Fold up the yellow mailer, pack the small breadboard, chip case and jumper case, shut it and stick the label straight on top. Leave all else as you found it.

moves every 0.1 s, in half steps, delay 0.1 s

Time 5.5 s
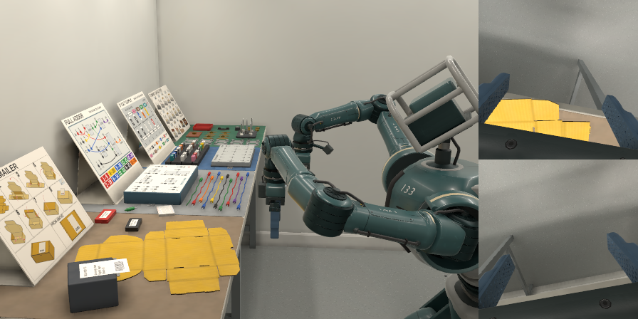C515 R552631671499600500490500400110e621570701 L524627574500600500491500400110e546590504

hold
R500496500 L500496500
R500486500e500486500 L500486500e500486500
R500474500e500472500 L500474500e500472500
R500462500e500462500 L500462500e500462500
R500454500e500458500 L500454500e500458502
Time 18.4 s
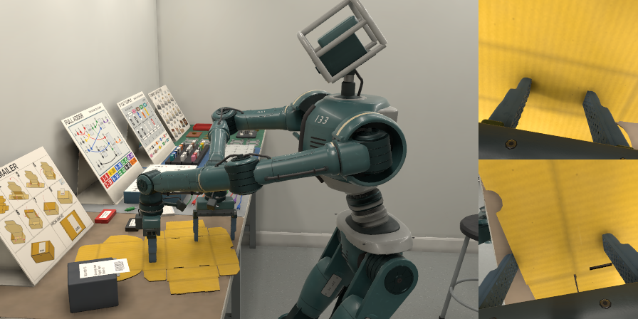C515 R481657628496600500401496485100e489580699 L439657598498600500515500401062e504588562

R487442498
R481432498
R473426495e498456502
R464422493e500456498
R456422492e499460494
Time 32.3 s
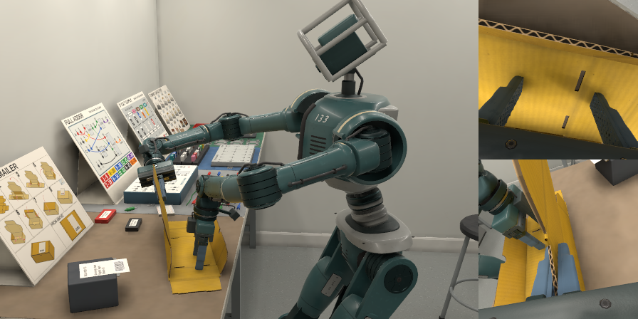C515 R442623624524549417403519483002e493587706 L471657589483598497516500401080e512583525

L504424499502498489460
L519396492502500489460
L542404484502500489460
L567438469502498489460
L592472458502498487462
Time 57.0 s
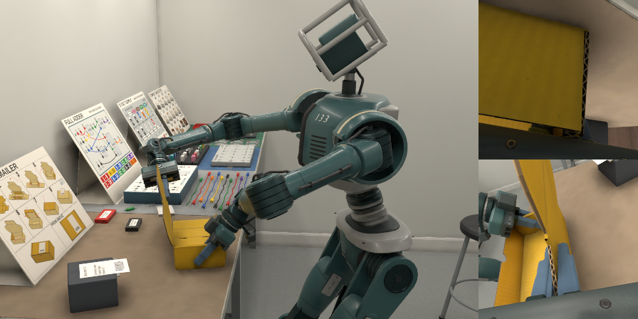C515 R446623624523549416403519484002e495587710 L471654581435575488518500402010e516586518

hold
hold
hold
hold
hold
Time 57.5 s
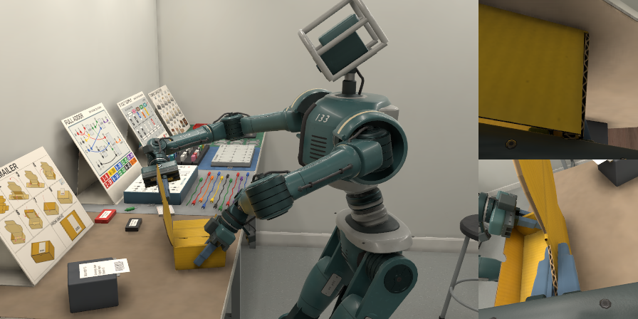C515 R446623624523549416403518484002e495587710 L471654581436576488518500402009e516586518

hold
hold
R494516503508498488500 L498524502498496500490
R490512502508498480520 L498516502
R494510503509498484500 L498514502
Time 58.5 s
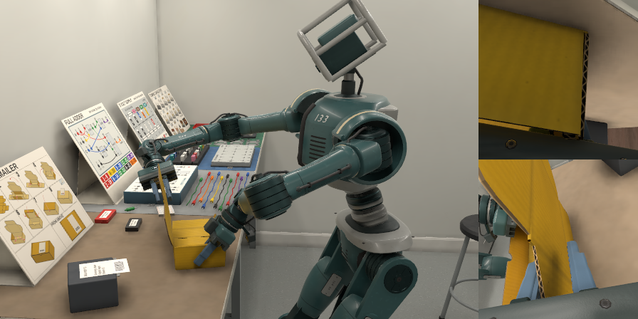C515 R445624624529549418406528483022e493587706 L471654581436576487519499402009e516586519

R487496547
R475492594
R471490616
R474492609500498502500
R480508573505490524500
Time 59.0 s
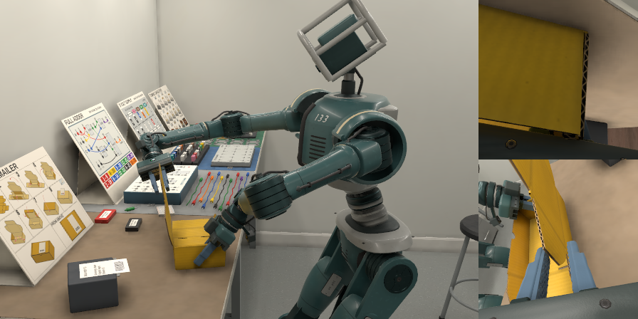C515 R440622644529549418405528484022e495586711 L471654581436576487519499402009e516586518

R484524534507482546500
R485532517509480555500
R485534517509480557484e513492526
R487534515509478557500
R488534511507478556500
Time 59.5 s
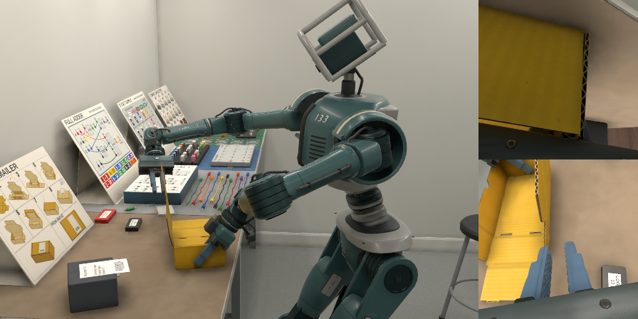C515 R436628653516565426406487468013e498584716 L471654581436576487519499402009e516586519

R491536504507480556500
R496538499509480557500
R500536490509478557500
R503534483507478556500
R506530478507480556500
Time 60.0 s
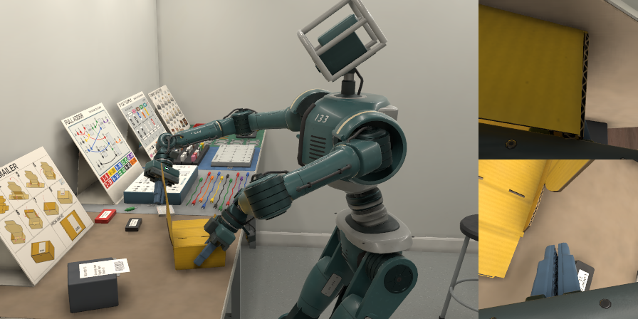C515 R435637653492574433434445448003e504586724 L471654581436576487519499402009e516586518

R508528476507480556500
R509526474509480555500
R509528474509480555500e517508513
R510532469506482550500e509512504
R516536466505484538500e504514499
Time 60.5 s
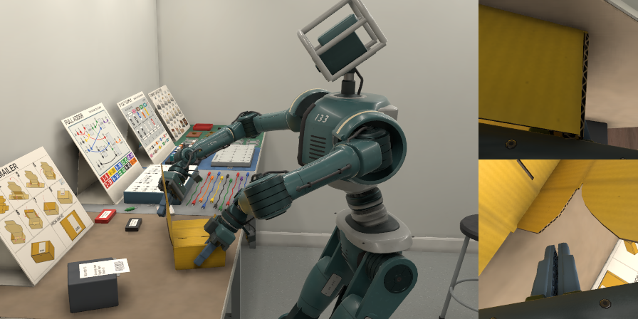C515 R437644647468569435476428435003e510589729 L471654581436576487519499402009e516586519

R534526475508478509500e499510496
R551512488508470480500e493498493
R557504491509472472500e491492494
R555504487512480477500
R548504476515492491500
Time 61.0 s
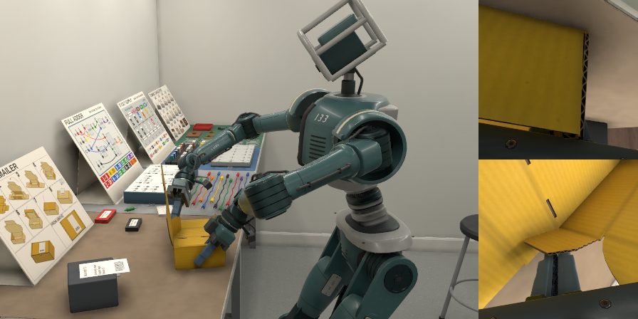C515 R449649641483573433495432427003e510590728 L471654581436576487518499402009e516586519

R543506467517502503500
R530506455515510515500
R518504448513514524500
R503500442510516529500e474508468
R489500443505518527500
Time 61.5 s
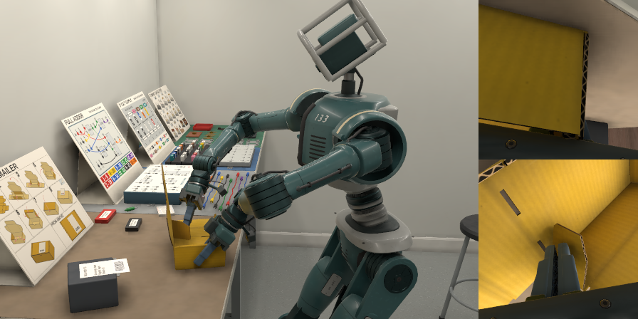C515 R458650630471579446497442418003e506587725 L471654581436576488518499402009e516586518

R480498451500514520500
R477500468498506513500
R482500483
hold
R525498512501492494500
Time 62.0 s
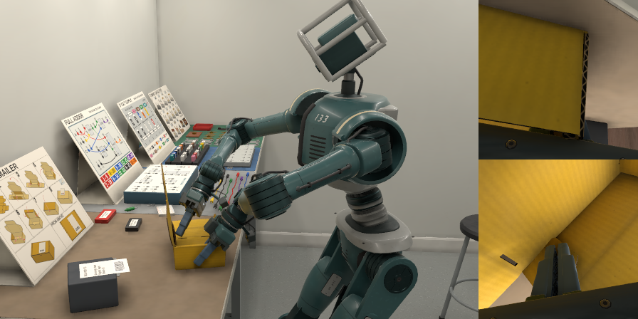C515 R454650620456574449498443418003e501592717 L471654581436576487519499402009e516586519

R563494531501482484500
R568496556502474477500
R546500579501472475500
R522504593501472475500
R509506598501472475500
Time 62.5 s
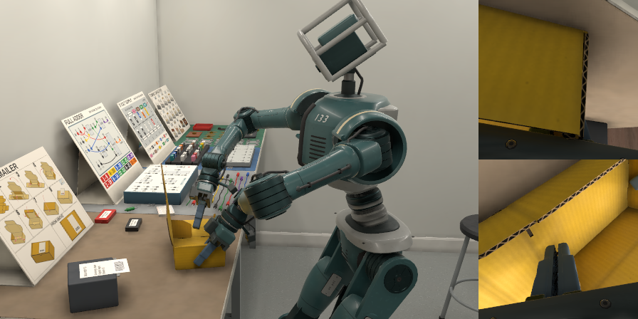C515 R466649631476580444504444417003e508584728 L471654581436576487519499402009e516586519

R509506600501472475500
R519506598501472475500
R550504578499478484500
R583502549
R585502508
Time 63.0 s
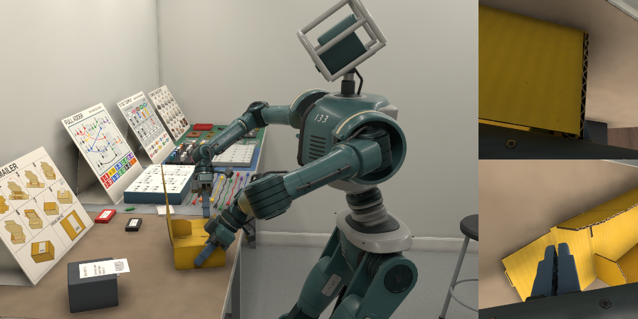C515 R476650658507582443513442419003e519581738 L471654581436576487519499402009e516586519

R566502471
R533504449
R503502440e459508475
R472502448502500500500e446508466
R444500462504500499500e446506464
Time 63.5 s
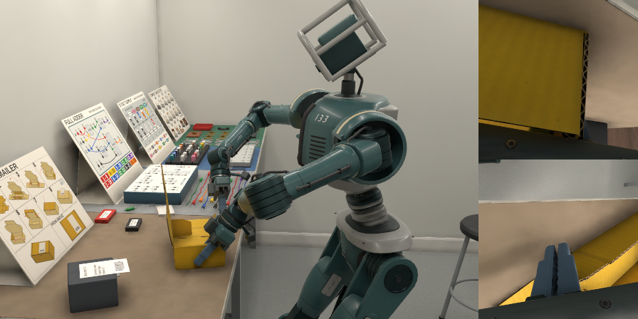C515 R486651648507582443513443419003e522581740 L471654581436576487519499402009e516586519

R438502463506500499500e443506456
R444502452506500501500
R464502438504500501500
R485500432505500503500
R511500431505500503500
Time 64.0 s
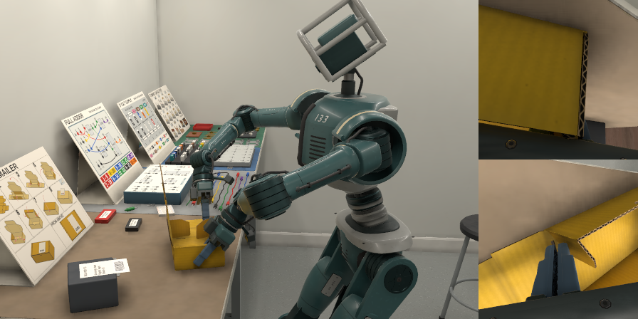C515 R474651635508585447513447416002e507583727 L470654581436576486520499402009e516587519

R533502437506502501500
R531502459
R513498483
R476478505496504499500
R436448518492510500500
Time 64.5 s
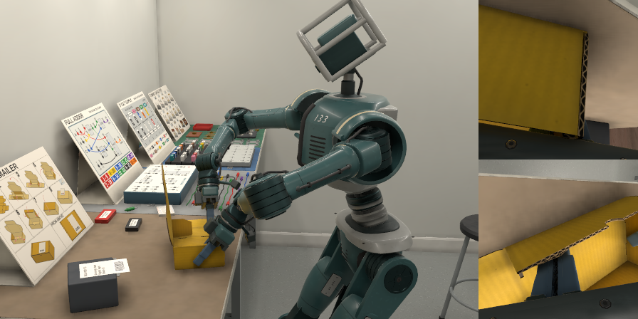C515 R478651624506587450513450414003e500583719 L470654581436576488517499402009e516586518

R424436547491514498500
R439442577489516498500
R454466601489516498500e557484562
R465496613489516498500e562492559
R468518618489516498500e563498553
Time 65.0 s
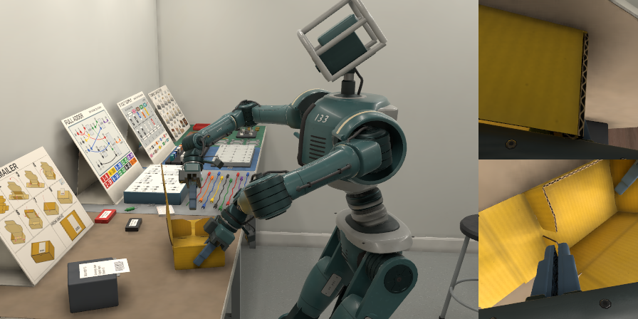C515 R463637643500581442500442419003e508579730 L470654581436576487518499402009e516586519

R470528618491516498500
R473548605491514498500
R480572587489514498500
R488560555494512499500
R496528523
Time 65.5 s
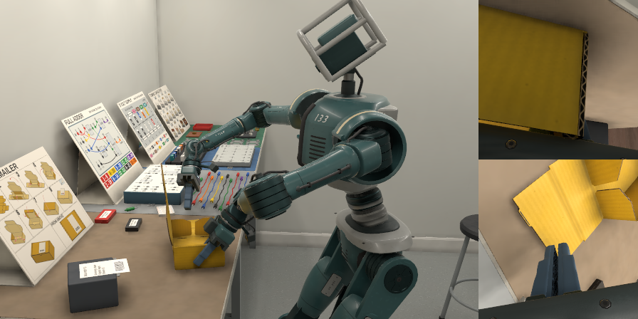C515 R456649671492575435488434425003e522581739 L470654581436576487518499402009e516586519

R498504502
hold
hold
hold
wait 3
R496502499 L500510498509498504500
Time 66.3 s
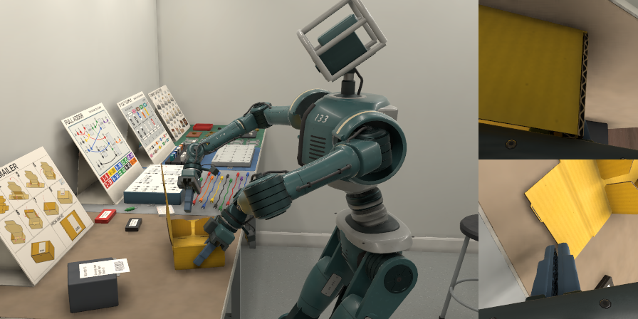C515 R456651672491576435487434426003e523582740 L470654581436576487518499402009e516586519

R492504500 L500506498517498505500
R492504500 L500504498522498506500
R493504497 L500504498519498504500
R497504484 L500506500511498504500
R502502469 L500506500504498501500
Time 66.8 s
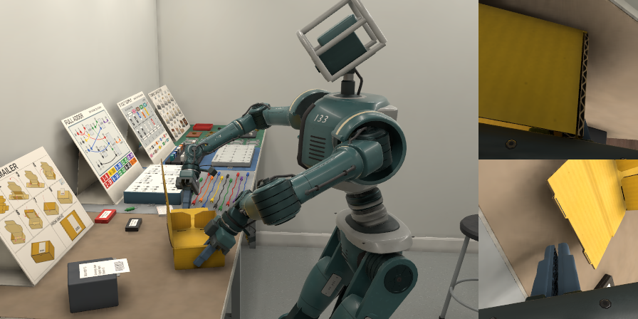C515 R454651672491576435487434426003e521582739 L470654580434575498519513403009e520587513

R507500462
R507500464
R504500477 L500506502492498500500
R502502489501496504500 L499510504484498499500
R501504494506480521500 L499512506482500499500
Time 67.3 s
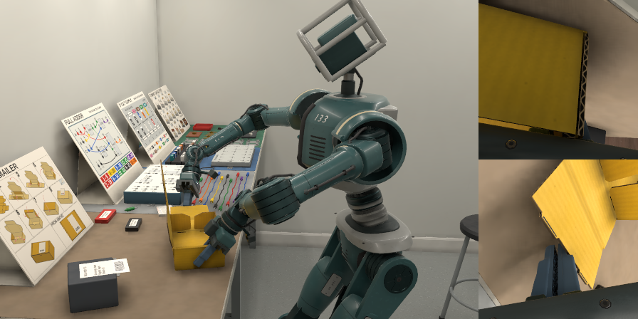C515 R455651664491576435488435425003e519583738 L470654580435576494519508402009e520587514

R501500496513466536513 L499514504485498499500
R500480492518476531500 L499514504492498500500
R501458485522494520524
R503450473525504515500
R503452463528508519520 L500514500498496502500
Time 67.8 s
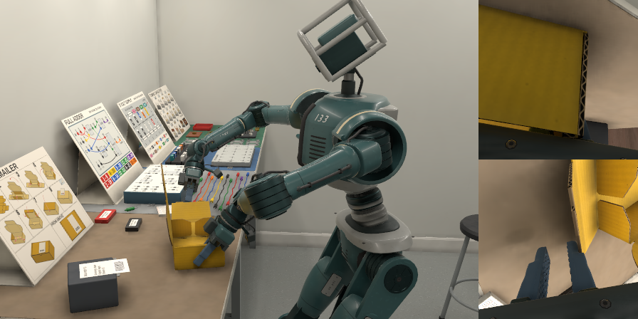C515 R456645661482582446515448416027e520580738 L470654581436576488518499402009e516586518

R503458453535508522500e466474480
R503466444539506523519e443476460
R506478436539504523500
R506490434539502521500 L498514502
R504492436534502518500
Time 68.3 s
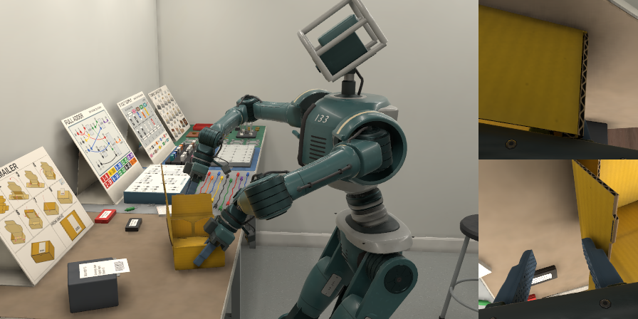C515 R458635648463590477517482403055e509574731 L470654581436576487518499402009e516586518

R507496442527502511500
R507506454514500510500
R507510460504500509500
R507518462499500506500
R505526464
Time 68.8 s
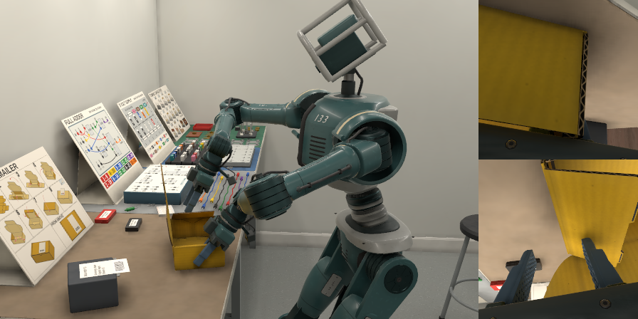C515 R459635636453588493516500401055e495574713 L470654581436576487519499402009e516586518

R503536471
R501542482498500498497
R500542498499498496500
R500538510
R501534514499500496500
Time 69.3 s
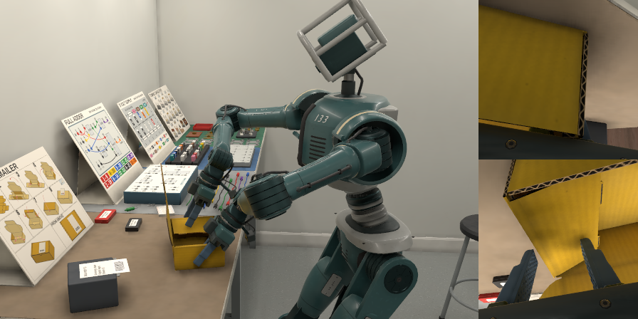C515 R460645630453588492517500401052e492579707 L470654581437576487519499402009e516586518

R501532514500500498492
R500532508
R499532504502500500490
R494520503500500510500
R491502506498502521489
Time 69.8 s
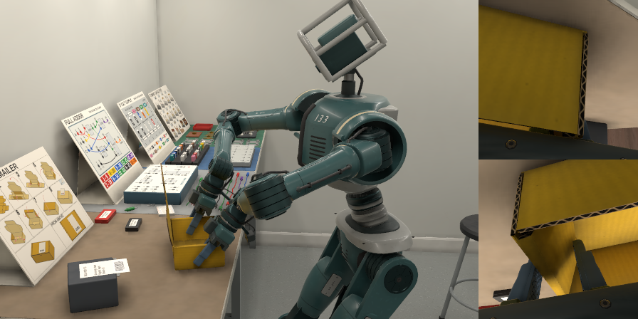C515 R460652632452587491517500401034e493583708 L470654581437576487519499402009e516586518

R491492508496502523500
R490488510496500523490
R489490508498500521500
R493494503499502516490
R494498501500502510490
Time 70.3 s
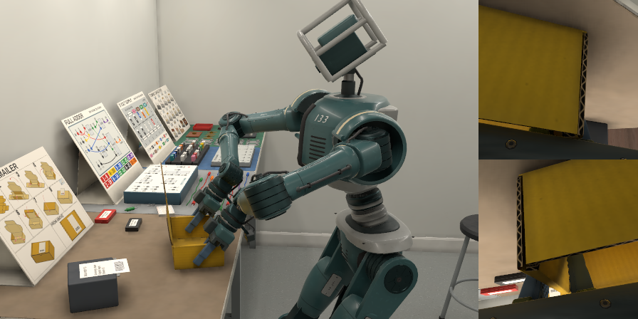C515 R459651633437576488517499402018e495586711 L470654581436576487519500402009e516587519

R496504499501500504492
R498510498502500502494
R499516496500500500495
R499516496500500500495
hold
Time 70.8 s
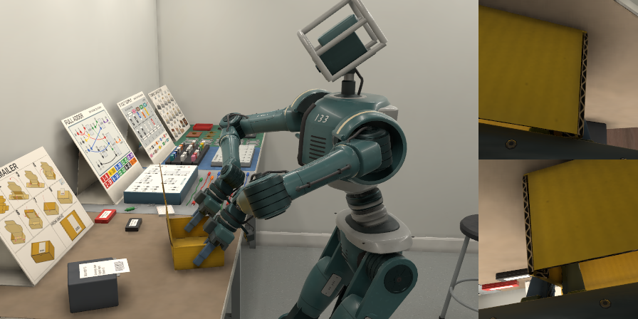C515 R459651633434574488517500402009e495587711 L470654581437576486520499402009e516587519

hold
R499516496500502500507
R499518496
R499526494
R501536494500500498507
R501540496
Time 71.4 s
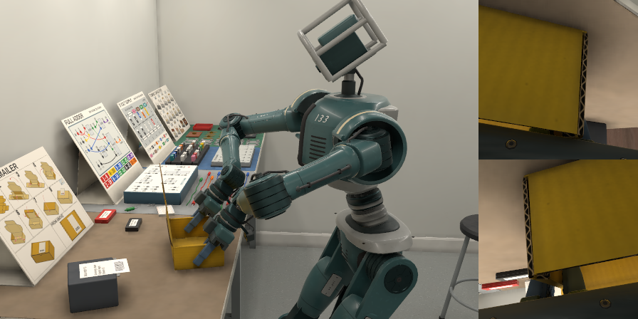C515 R458652633434574488517500402010e495588711 L470654581437576486520499402009e516587519

R501536496
hold
hold
R501530496498502500500
hold
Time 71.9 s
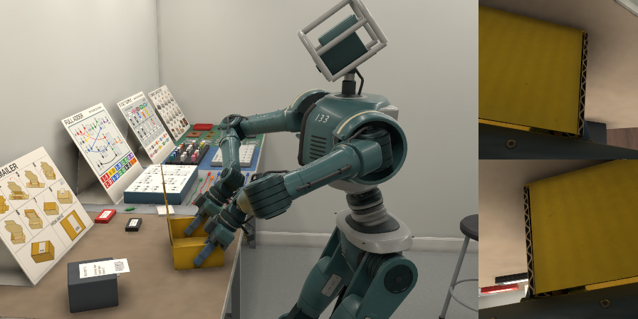C515 R458654633434574488518500402010e495588710 L470654581437576486520499402009e516587519

hold
hold
R499530496498502500510 L502522500499502504510
R499530496498502500509 L502528500499502504509
R499530496 L502530500
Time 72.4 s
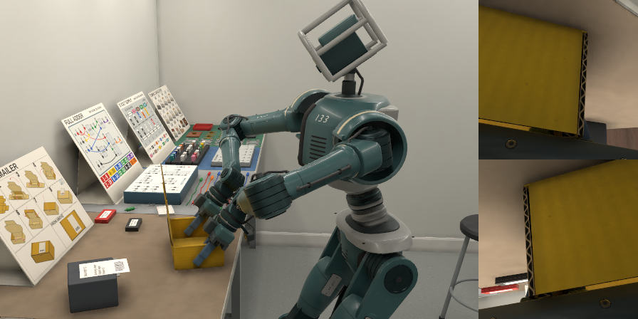C515 R459654633434575488517500402013e495589710 L470654581437576486520499402009e516587519

R499524496500502502512 L502526500498500502512
R499500494 L502504500
R498478492501502506500 L500480502
R497476493 L498476502
R499486496
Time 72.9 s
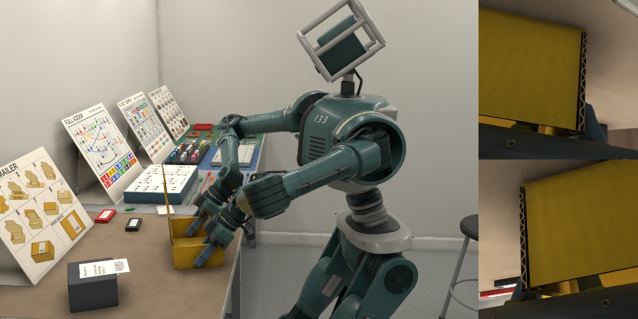C515 R459653632436576488518499402031e495588710 L470653581437577487519499402030e516586519

L498498502
R498500500
hold
hold
hold
hold
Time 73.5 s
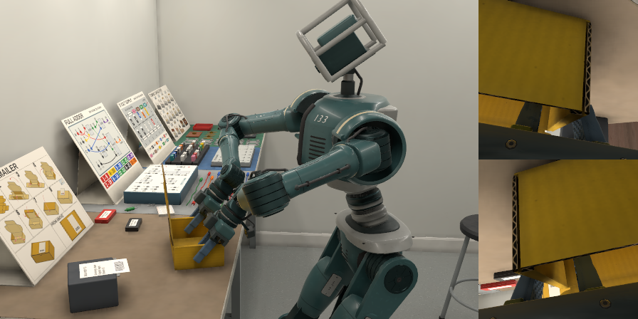C515 R459651632434574489517500401031e495587710 L470651582436575486519499402030e515585519

R500502502
hold
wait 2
R500466502503498485500 L499466494503500485500
R501430506506498470500 L498430490506500470500
R505412507507498464500 L507412493507500464500
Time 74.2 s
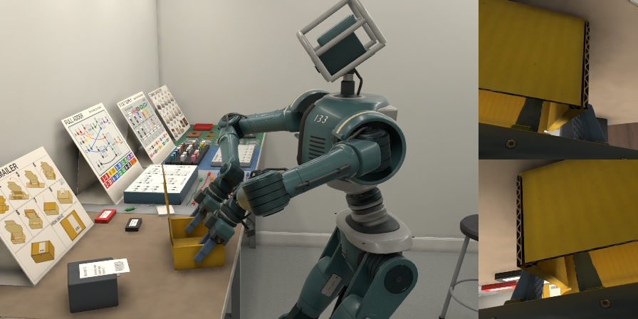C515 R459648633438577489517500401031e495585710 L470649581439578487520499402030e516583518

R509418515505502464540e500434510 L518418490508500466500
R493436540498526470540e508450521 L534436465504500479500
R474456566492552477540 L549456438
R464468576490562482538 L556466422
R459472581491564483500 L558464422
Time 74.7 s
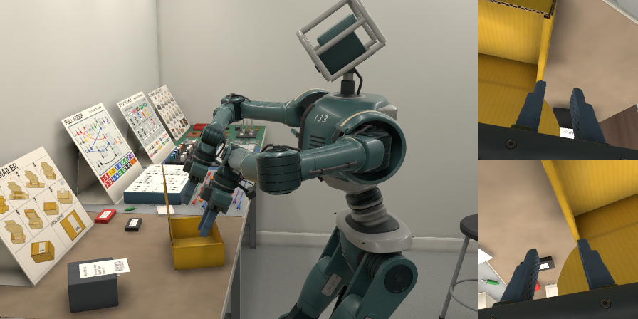C515 R457629641461592497498496400050e496570716 L477629573458590491519499402030e523569507

R459484581491566483500 L556464422
R459498583488566482500 L553468427
R461514583488564482500 L532482455
R461528581491564483500 L510494486
R462542577491564483500 L498500498e500494500
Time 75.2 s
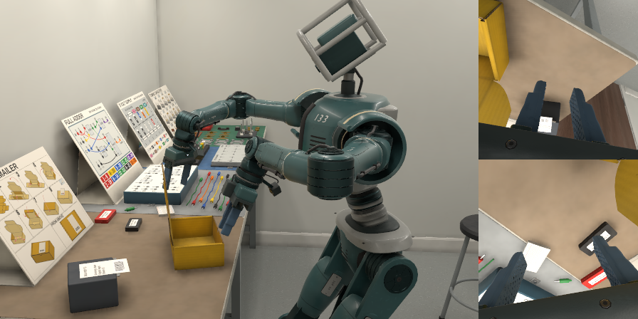C515 R447625662477597505445491417079e501570722 L491621555458590491519499402030e545566491

R465550572490564482500 Le500490500
R467550570491564483500e497516496 L500502500
R470548565491560485500
R479528541494536491500
hold
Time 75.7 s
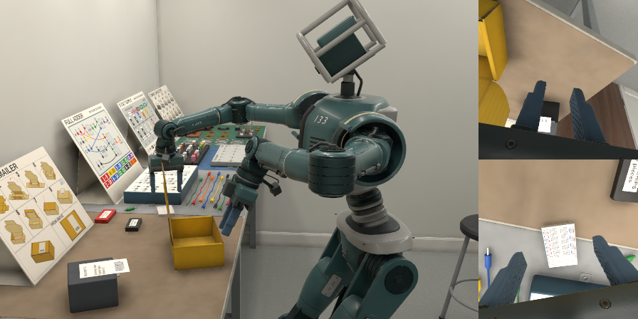C515 R437638684498600502405499470079e501575722 L491621554458590491519499402030e545565491

hold
hold
hold
hold
R494546522500502500497
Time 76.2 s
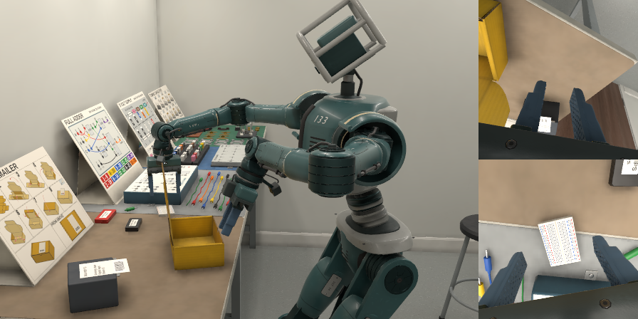C515 R436640685500600501403500475079e501576722 L491621554458590491519499402030e545565491

R490590541
R492592534500500500497
R496566513
R500534502500500502497
hold
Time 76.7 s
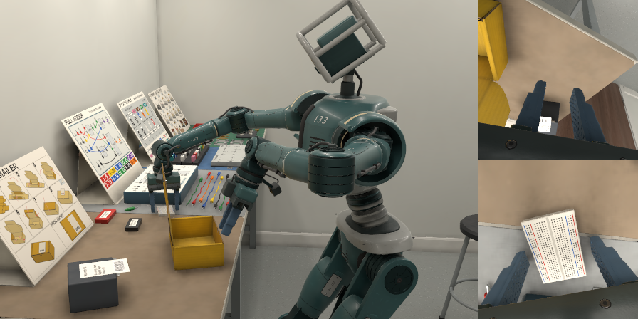C515 R435658692500600501403500476070e501583721 L491621554458591491519499402030e545565491

R500500500500500500497
hold
R500500500500500500497
hold
R500500500500500500497
